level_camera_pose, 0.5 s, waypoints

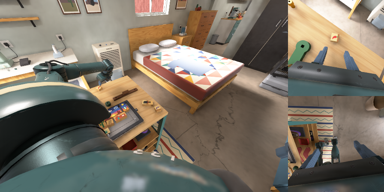R 375 252 33, 0 100 0, 77 0 -64, 110. L -334 462 643, -47 83 29, 52 0 85, 54. Base. Head 39 44. Camera 571, 0 69 72, 100 0 0
R594563258500600500577500436110 L417615411453583529552500585054 B500500500 E500500

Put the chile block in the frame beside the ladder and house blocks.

L399622418452583527549500587054
